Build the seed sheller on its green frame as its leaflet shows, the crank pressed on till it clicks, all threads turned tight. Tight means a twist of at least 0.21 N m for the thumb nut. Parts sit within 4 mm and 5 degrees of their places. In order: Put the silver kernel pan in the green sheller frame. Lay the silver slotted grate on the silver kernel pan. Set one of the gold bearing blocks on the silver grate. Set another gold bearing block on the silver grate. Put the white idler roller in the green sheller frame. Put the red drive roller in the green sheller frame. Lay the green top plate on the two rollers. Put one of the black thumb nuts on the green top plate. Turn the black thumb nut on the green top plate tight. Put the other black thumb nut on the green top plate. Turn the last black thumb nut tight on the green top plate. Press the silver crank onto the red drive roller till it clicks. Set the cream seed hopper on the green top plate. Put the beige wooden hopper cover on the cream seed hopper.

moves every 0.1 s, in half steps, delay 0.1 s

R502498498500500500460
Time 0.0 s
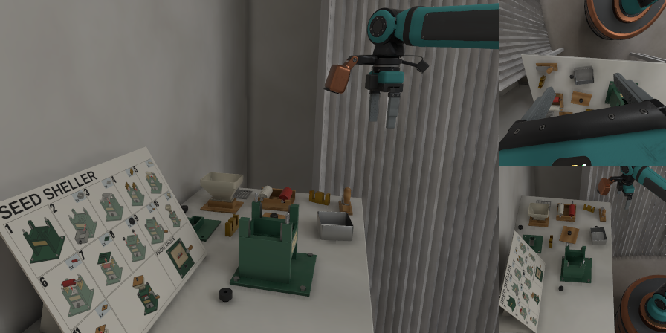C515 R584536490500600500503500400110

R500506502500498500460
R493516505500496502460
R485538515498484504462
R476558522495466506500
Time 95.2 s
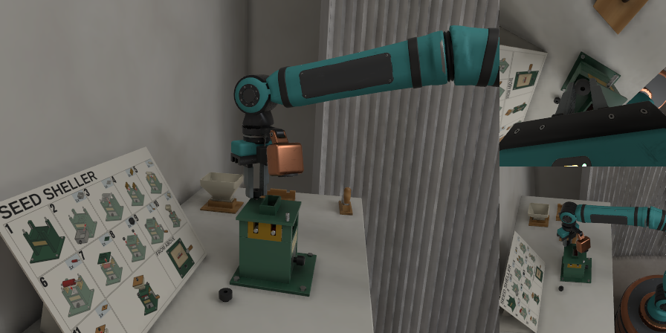C515 R504574459500600500592500538026

R500500498500648500500
R500500498500648500500
R500498498500648500500
R500498498500646500500
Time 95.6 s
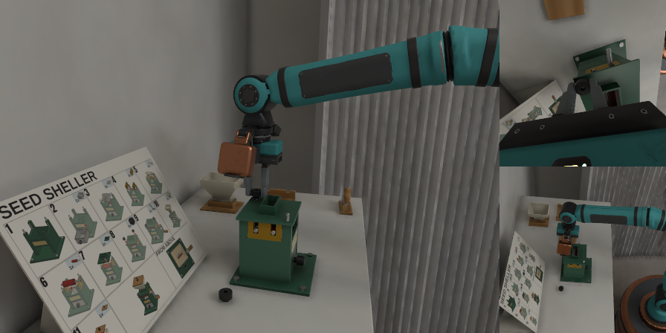C515 R504574459500600500590500457026

R500498498500646500500
R500498498500646500500
R500498498500648500500
R500498498500648500500
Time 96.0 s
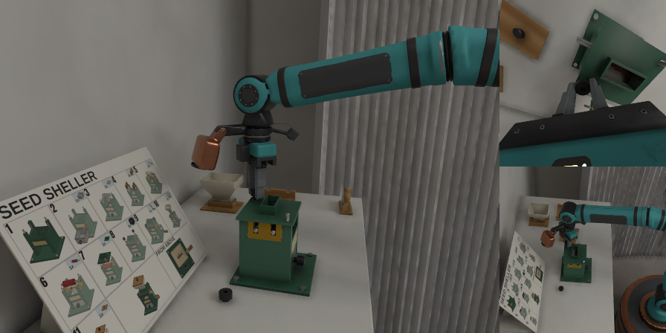C515 R504574459501600500529499404026

R500498498500648500500
R500498498500648500500
R500498498500648500500
R500498498500648500500
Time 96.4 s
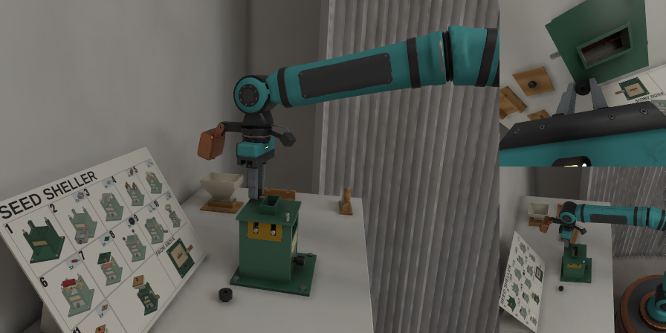C515 R504574459500600499448499414026

R500498498500646500500
R500498498500646500500
R500498498500646498500
R500498498500648498500
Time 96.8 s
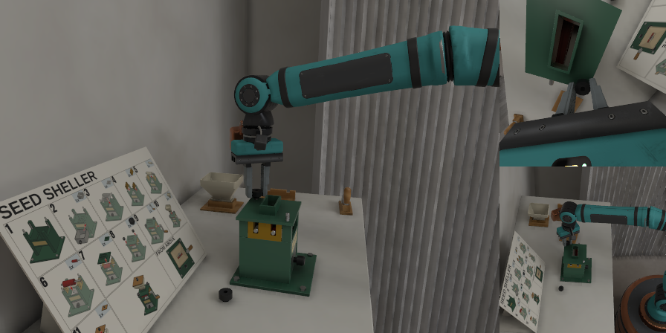C515 R504574459500600499402499481026

R500498498500648500500
R500498498500648500500
R500498498500648500500
R500498498500648500500
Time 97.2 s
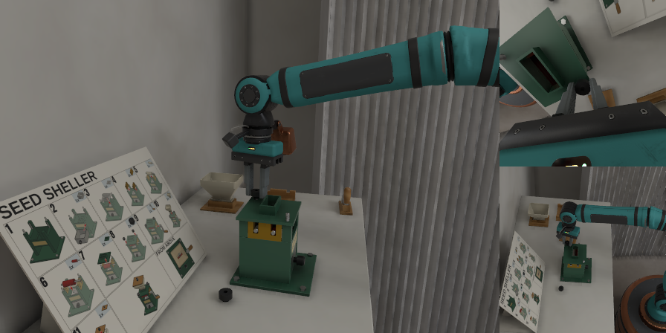C515 R504574459499600500420500560026

R500498498500648500500
R500498498498646500500
R500498498498614500500
R500498498498568500500
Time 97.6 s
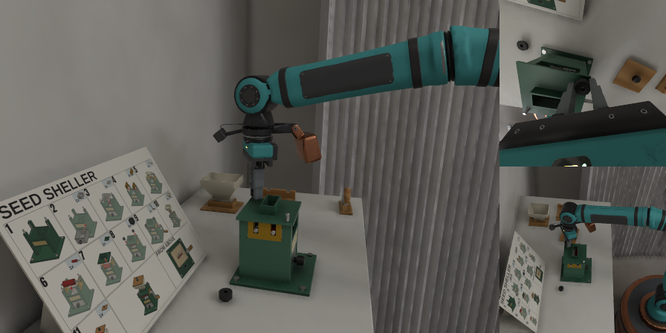C515 R504574459500600500491500600026

hold
hold
hold
hold
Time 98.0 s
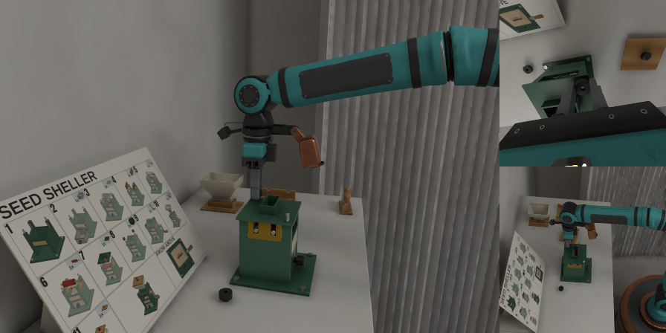C515 R504574459500600500521500598026

R502498498500500500510
hold
hold
R502496498
